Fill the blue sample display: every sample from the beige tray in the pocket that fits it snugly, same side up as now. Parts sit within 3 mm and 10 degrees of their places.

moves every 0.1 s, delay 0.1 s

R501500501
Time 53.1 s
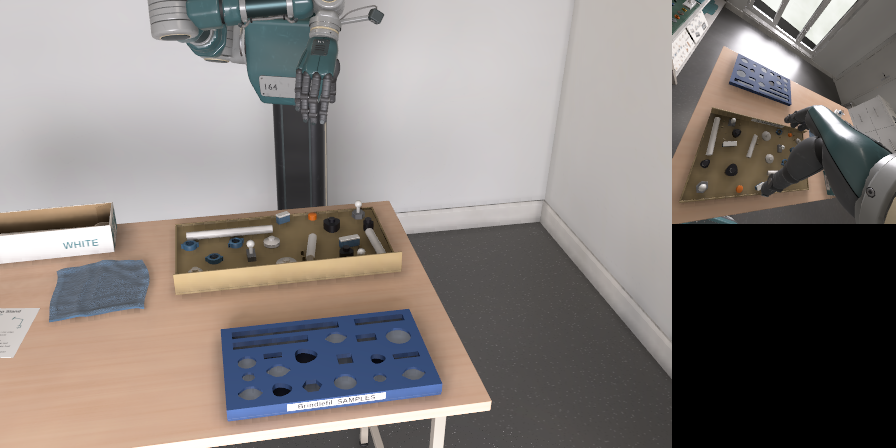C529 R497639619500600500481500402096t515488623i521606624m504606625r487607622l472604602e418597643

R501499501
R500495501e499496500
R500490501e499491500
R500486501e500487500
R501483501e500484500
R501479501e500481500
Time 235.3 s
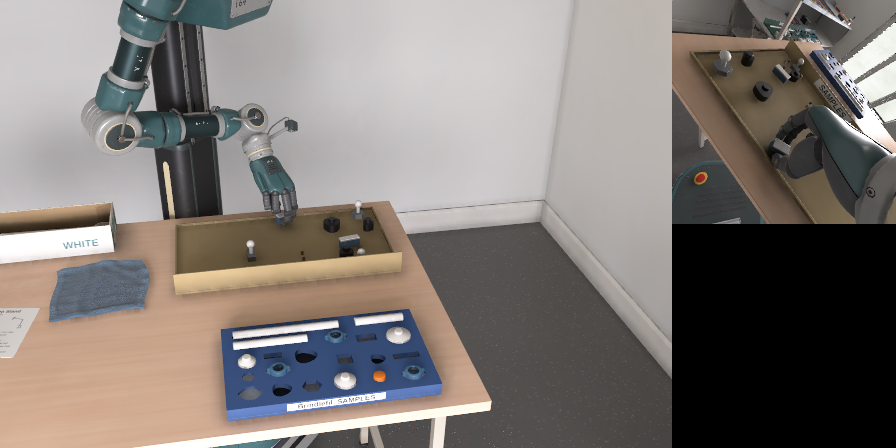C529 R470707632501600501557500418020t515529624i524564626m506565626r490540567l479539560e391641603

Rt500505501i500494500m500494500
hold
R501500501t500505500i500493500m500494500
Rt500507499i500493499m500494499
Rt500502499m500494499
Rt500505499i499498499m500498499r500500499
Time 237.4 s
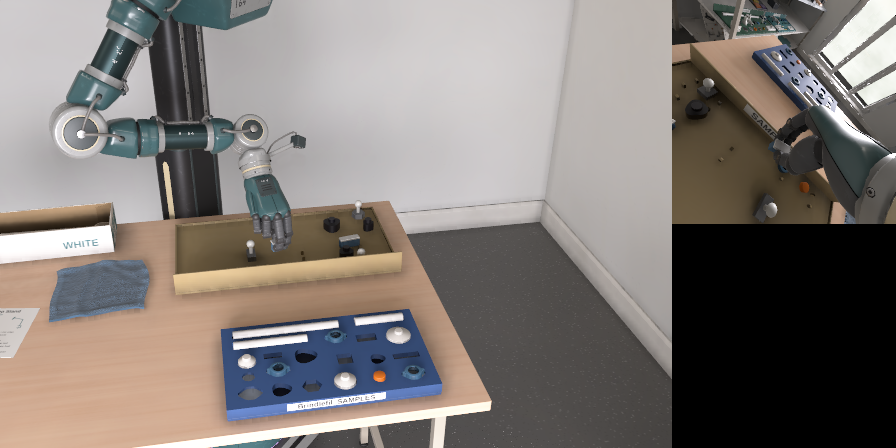C529 R472695573501600499539499408007t515535624i524557625m506558625r490541557l478541551e385629570

R502499440499507500500e501485474
R501499440499507500500e502485476
R501499440499507500500e503486477
R502499440499507499500e505487479
R502499440499506499500e506488481
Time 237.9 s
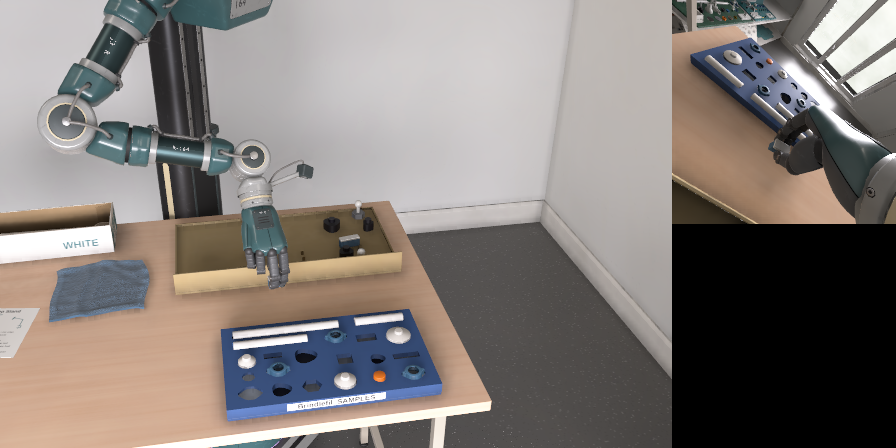C529 R474695540501600498527498404007t515535624i524557625m506558625r490542556l478541551e387622557

R501500441499505500500e507489483
R501500443499505500500e509492485
R501504450499504500500e511496489
R500510459499503500500e511500493
R500515473499502500500e510505498
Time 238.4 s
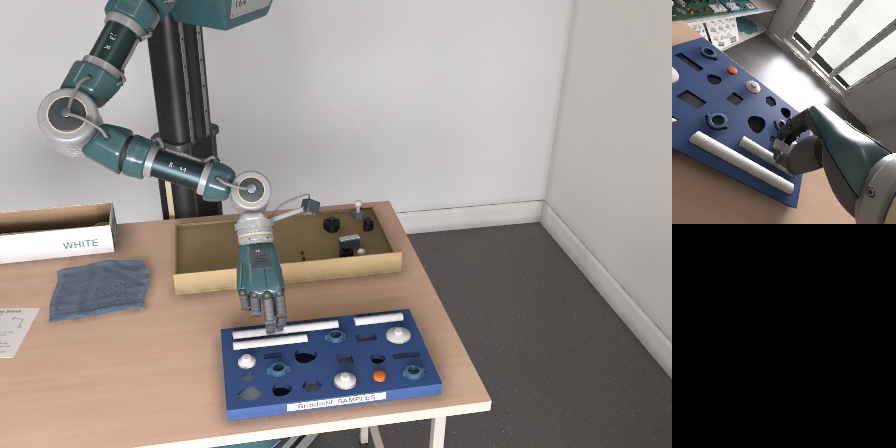C529 R474698511501600497519497402007t515535624i524557625m506558625r490542556l478541551e393619550

R500516488e508508502
R500513498499501500500e505506504
hold
hold
hold
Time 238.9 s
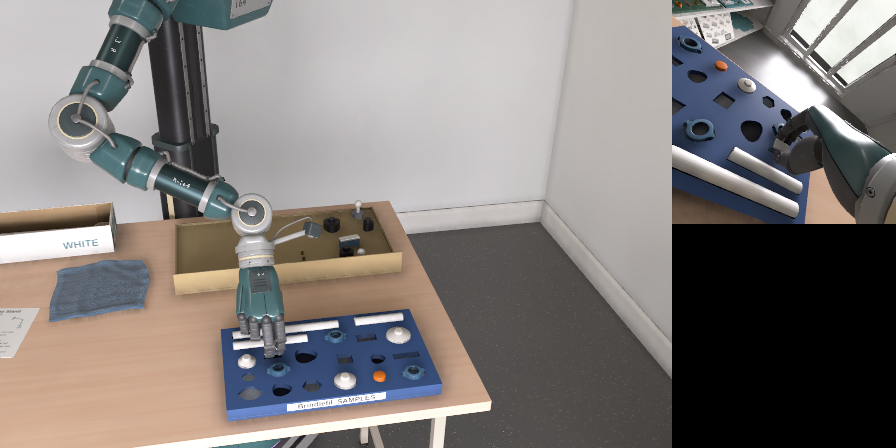C529 R475703507501600497517497402007t515535624i524557625m506558625r490542556l478541551e395621551

hold
hold
R499499502
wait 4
Rt502512497i498493498m500493497r500501499
hold
hold
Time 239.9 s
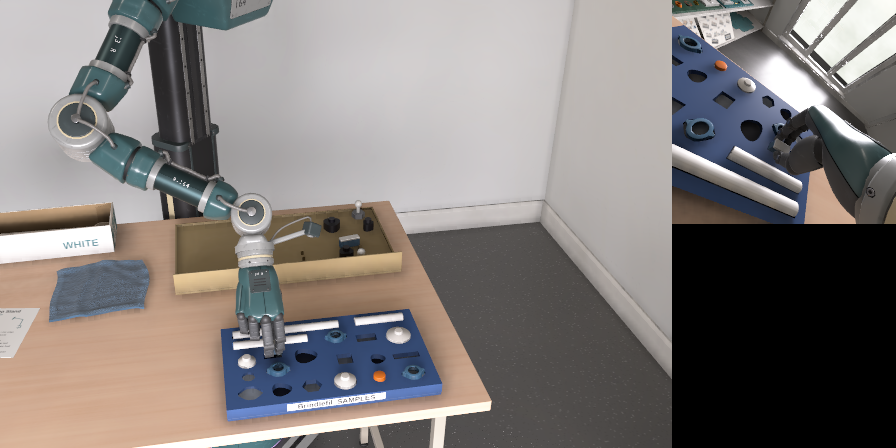C529 R474703508501600497517497402007t515534624i524557625m506557625r490543556l478541551e395621551

hold
Rt501509497i499495498m499496498
Rt500503499i500498499m500499499
Rt500499500i500501500m500501500
Rt500499500i500501500m500501500
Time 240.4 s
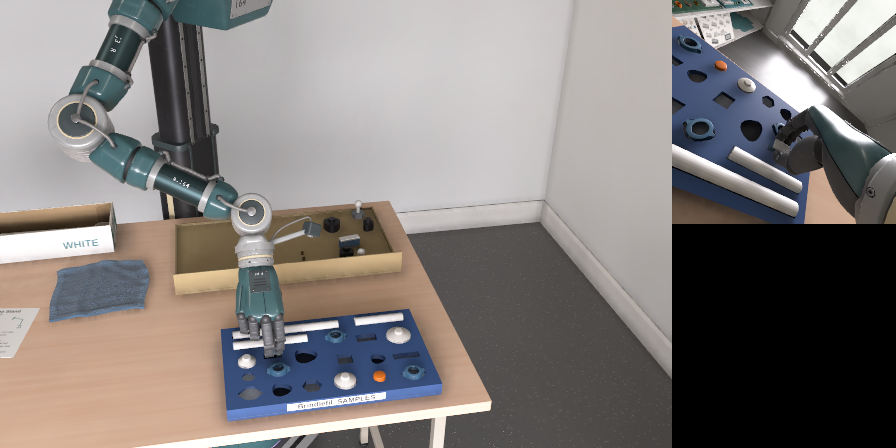C529 R474703508501600497517497402009t515533625i524557625m507558625r490543556l478541551e395621551

Rt500498500i500502500m500502500
Rt500498500i500503500m500502500
Rt500495500i500507500m500506500r500499501l500499501
Rt500494500i500508500m500508500r500499502
Rt500496500m500506500r500499505l500499504
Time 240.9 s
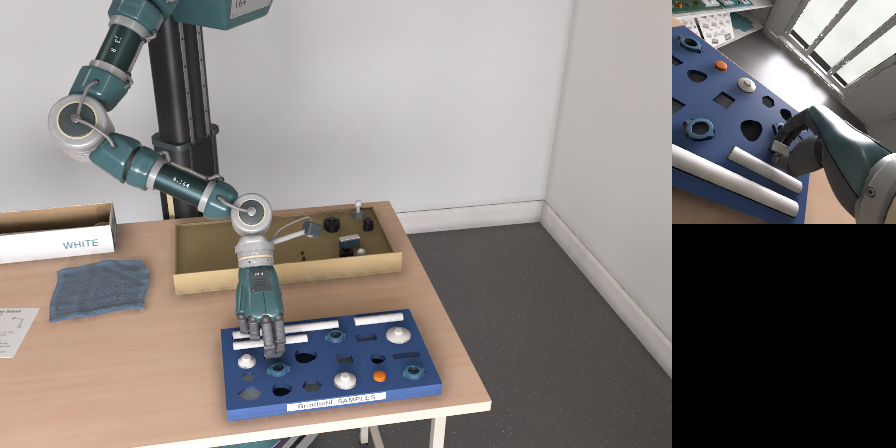C529 R474703508501600497517497402021t515528625i524564625m507564625r490542557l478541551e395621551

Rr500499504
Rr500499507l501499506
hold
Rr500499504l501499504
Rr500500502
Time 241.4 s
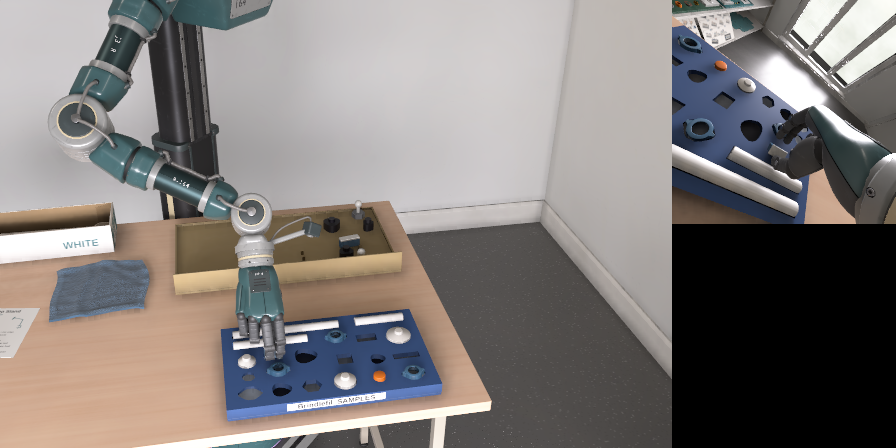C529 R474703508501600497517497402026t515526625i524567625m507567625r490540565l479539558e395621551

hold
hold
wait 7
R499485501
R499472501501500500500
R500470501502500501500
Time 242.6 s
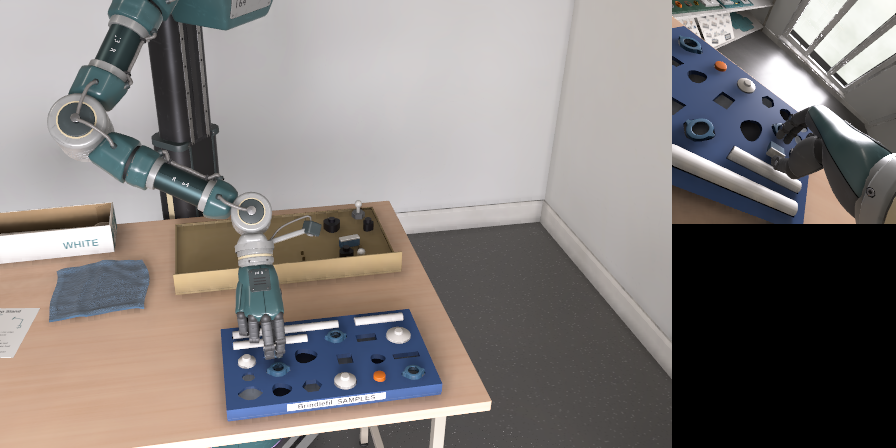C529 R474699507501600497517496402026t515526625i524567625m507567625r490541566l479539559e393618549

R500476502503500501500
R500485501
hold
hold
hold
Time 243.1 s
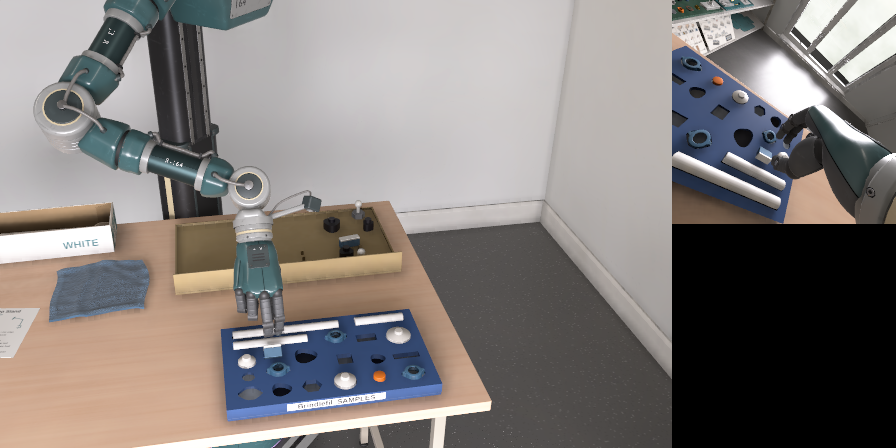C529 R474690508500600500517500402026t515526625i524567626m507567625r490541566l479539559e392615547

Rt500499500i500502501
Rt500491501i499511502m499492494
Rt500478502i497525502m498481478
Rt500468499i494531498m499479463
Rt500471497i495526496m502488461
Ri494514496m502495472
Rm500499488
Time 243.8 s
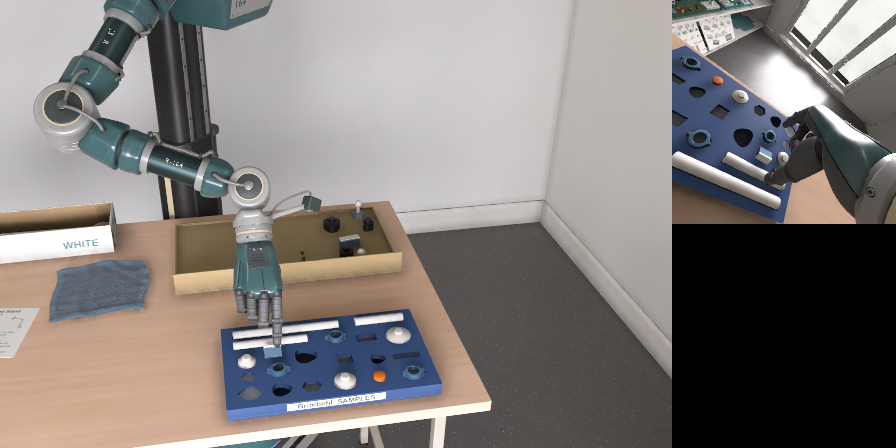C529 R474691508500600500517500402066t515492624i518603625m506545583r490541566l479539559e392615547

Rm500499495
hold
R500499502499502500500t500502501i500492502
R500499504495511499500t500508501i500486501
R500499506491521497500t500511501i500484501
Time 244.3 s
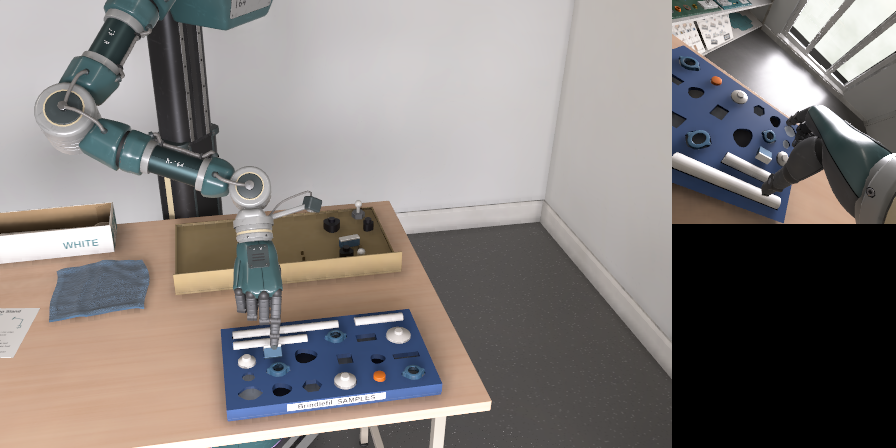C529 R474690508500600498514498401068t515489623i515601625m506544575r490541566l479539559e392615547

R499499507489526496500t500513501i500488500e514526519
R499499506488527495500i500489500
R500501505488526493500i500488500
R500501505489526492500t500503498i500488500
R499501505489526491500t500507499i500495500
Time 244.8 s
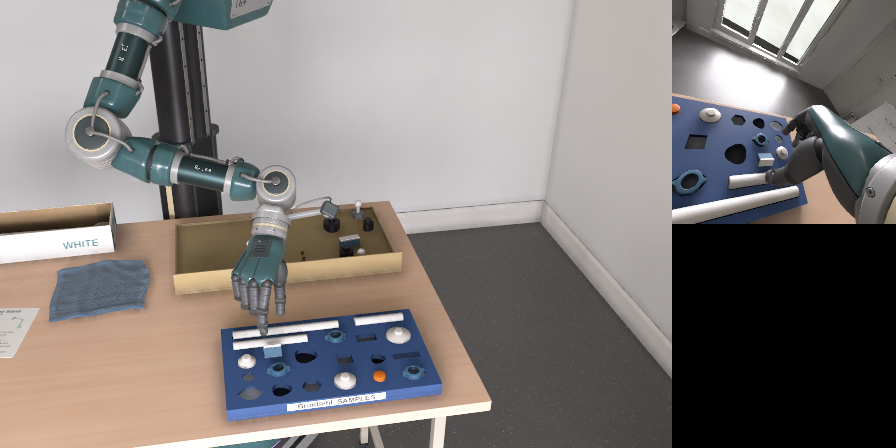C529 R474690510505597475462479410041t515504625i515577625m506544575r490541566l479539559e401631560

R499502505489526490500t500510500i500496500e521519519
R499503504489525489500t500511500e521516517
R500502503489524488500t500501500i500499500
R500503504490524487500t500503499i500494499m500500499r500500499l500500499
R499503504490524486500t500502500i499500500m500500499r500499500l500500501
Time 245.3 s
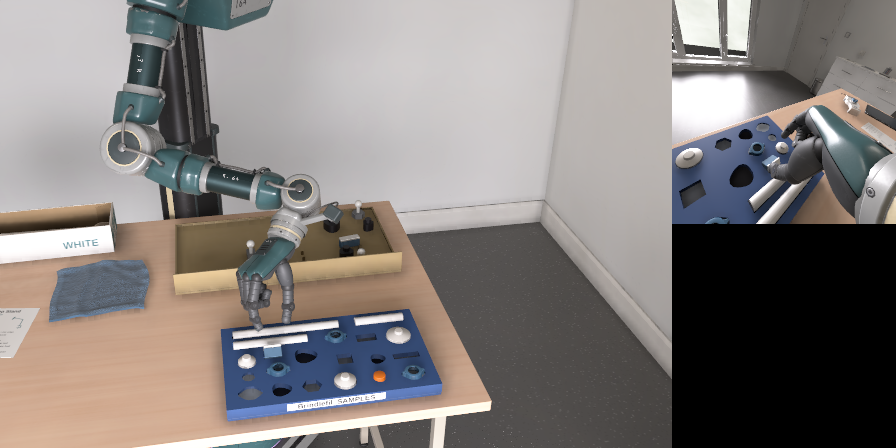C529 R474692510509588454421478442029t515514624i515573625m506543574r490541566l479539559e412640571

R499503503490523484500t500505500i500501500m499500500l500500501
R500503503490522483500t500505500m500500501r500500501l500500501e520512526
R500505503491520483500i500496500m501500500r500501500l500500499e522513533
R499508503493517485500t500502500i499500500m501500500l500500499e519509528
R499513502496510491500t500503500i500497500
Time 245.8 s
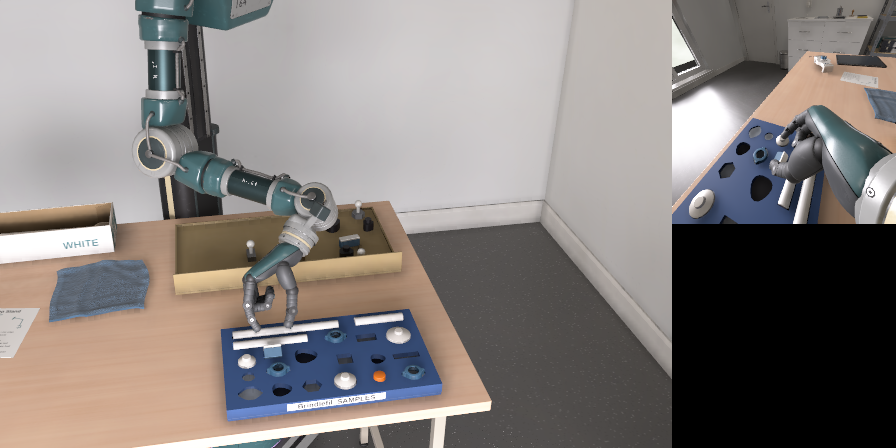C529 R474694511512576436402498480022t515520624i515571625m507543574r490541566l479539559e423646585

R499515501t500501500i500502500m499500500
R499510501
Rt500499500
hold
hold
hold
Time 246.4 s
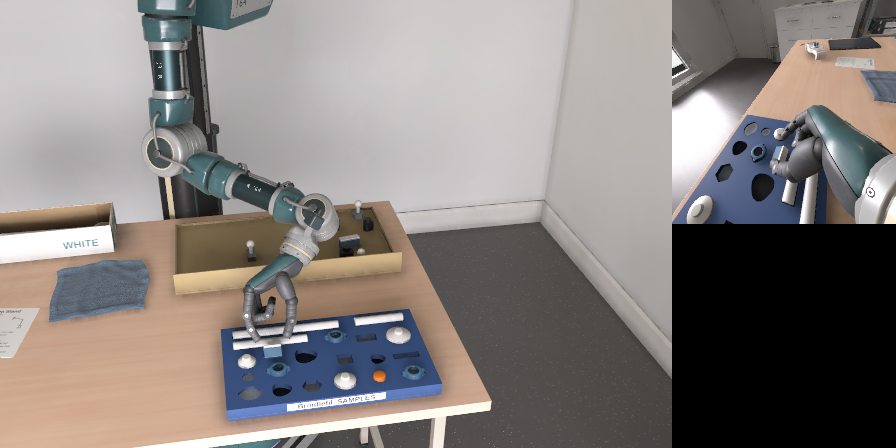C529 R474698511512575435402501482023t515520624i515573625m506543574r490541566l478539559e424646586

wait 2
R501503501499500500500
R501507501
R501509501
R500509501
R500508501
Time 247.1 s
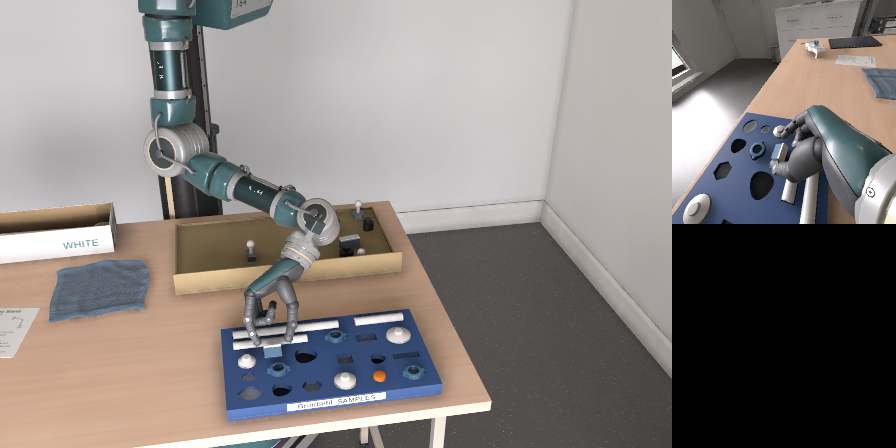C529 R474701511512574434402500482023t515520624i515573625m506543574r490541566l478539559e425646586

R499506501
R500504501
R500502501
hold
hold
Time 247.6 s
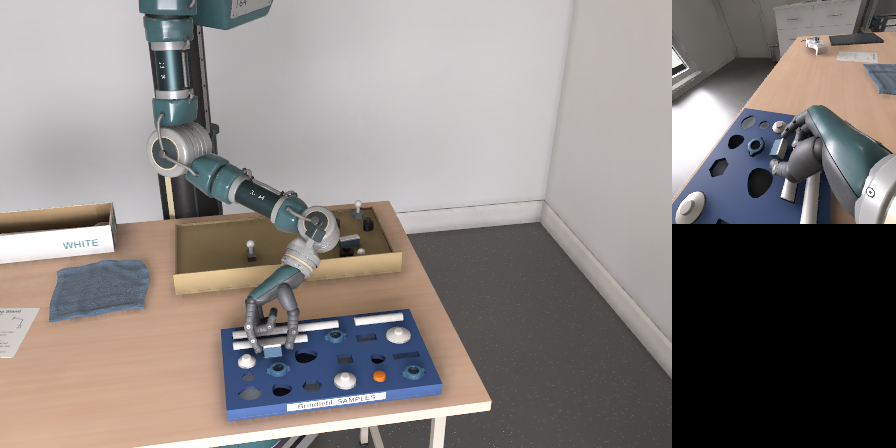C529 R475704510512574434402500482023t515520624i515573625m506543574r490541566l478539559e427646586

Rt500503500i500497500
R499500501499500501500t500505500i500495500
hold
R500499502500500500500t500504500i500495500
Rt500504500i500495500
Ri500499500
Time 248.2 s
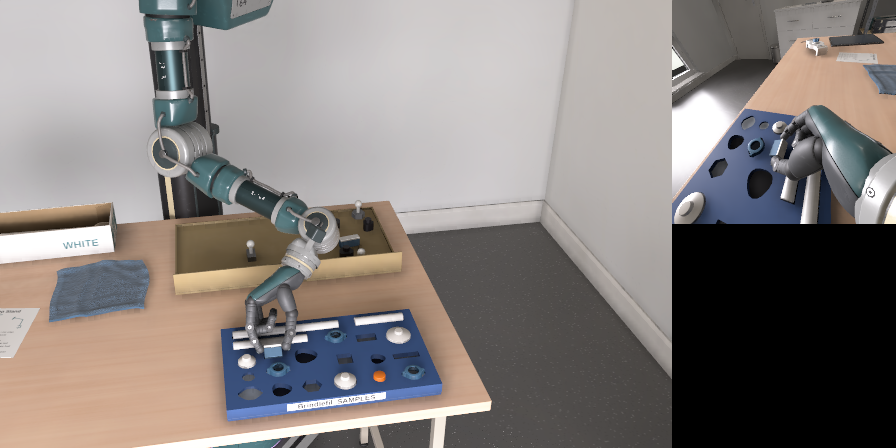C529 R474704511512574434402500482015t515525624i515569626m506543574r490541566l478539559e427646587

Rt500501500i500497499
Rt500504499i501493498m500500499r500500499
Rt500509498i501488497m500500497r500500497l501500497
Rt500511497i501487497
R500498501t501511497m500500497r500500497
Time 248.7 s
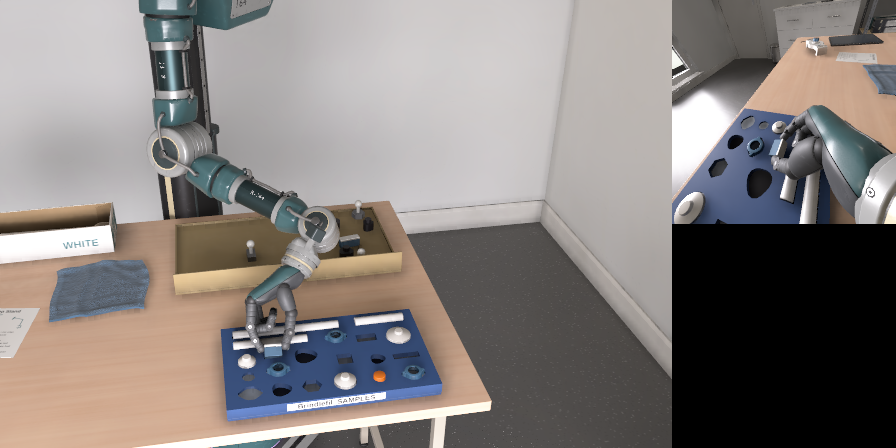C529 R474704511512574434402500482013t515527624i515567625m506543572r490541564l479539558e427646587

R500493500502500500500m500500497r500500497l501501497
R500488500505500501500m500500497
R500488499510500502500m500500497r500500497
R500491498515500502500m500500497r500500497l500500498
R501494497517500502500
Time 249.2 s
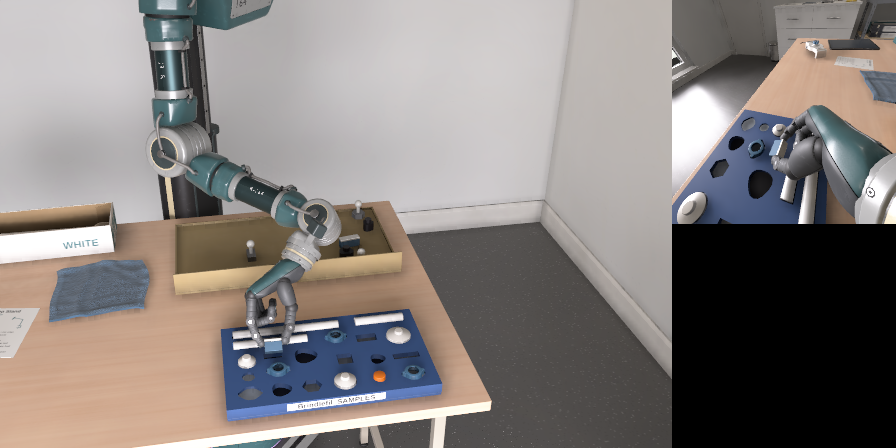C529 R474701510510581443402500482013t515527624i515567625m506543567r491541560l479540554e427646585

R502495496517500502500m500500497r499501498l500501498
R501496496517500503500e511495483
R501496496517500503500e512494481
R500497496517500503500m500501498r500501499l500501499
R501498496517500503500
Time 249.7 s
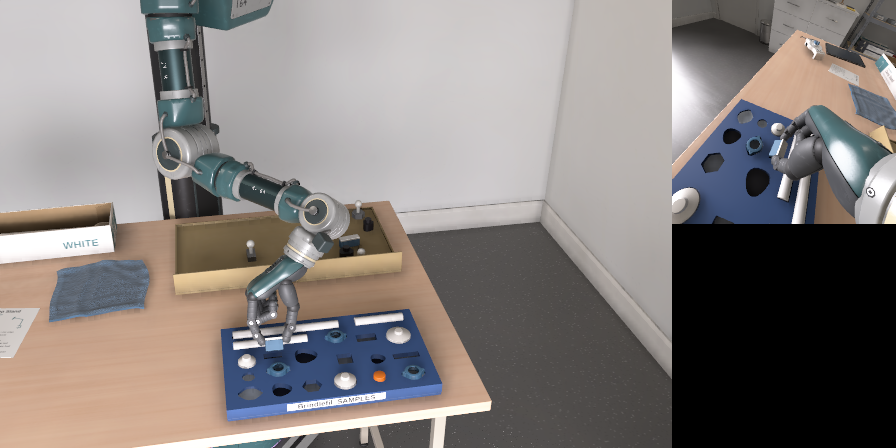C529 R475699509505596471402500483013t515527624i515567625m506544564r490541557l479541552e433643577

R501499496517500503500
R501499495517500503500m500501500r500501499
R501499495516500503500
R501499495516500502500
R501500496517500502500
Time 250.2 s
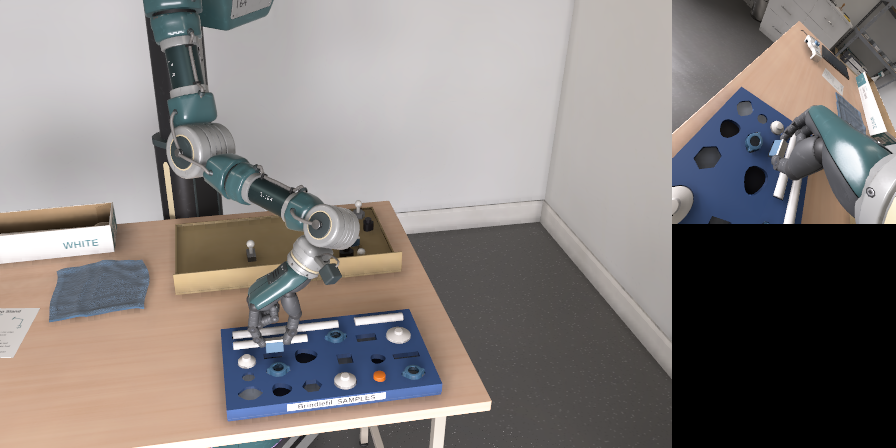C529 R476699507500600502402500483014t515527624i515567625m506545563r490543556l478542551e443637567

R501501496517500503500
R501503496515500503500
R500504497513500502500
R500502500508500501500
hold
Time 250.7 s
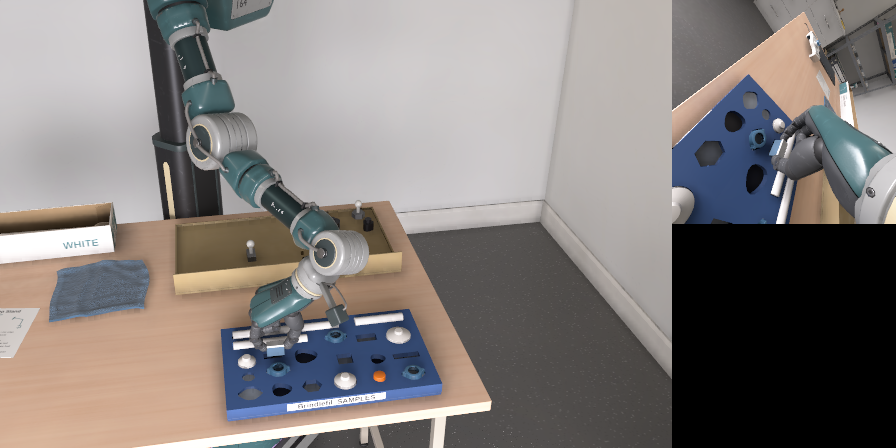C529 R476701506495595530401500483014t515527624i515567625m506545563r490543556l478542551e454628557

R499499502
hold
hold
hold
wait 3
R499500501502500500500
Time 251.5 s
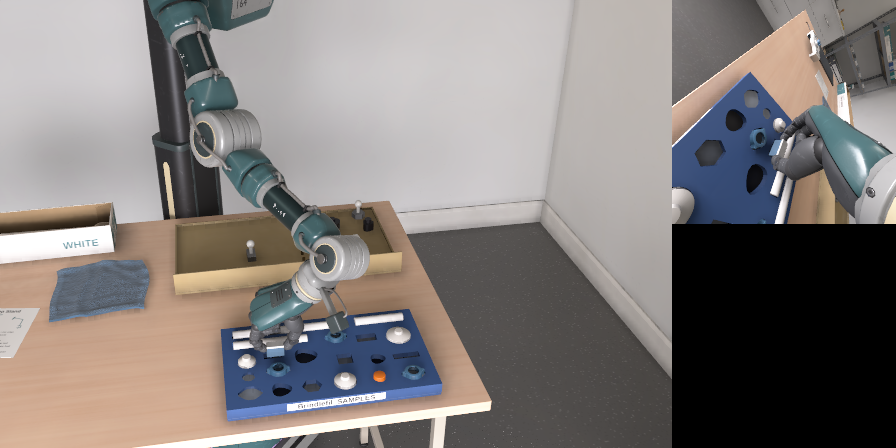C529 R476701506495595531401500483014t515527624i515567625m506545563r490543556l478542551e454628557

R498500500503499500500
R498499500502499500500t500511497
R498499501501499500500
R498500502
R498500503
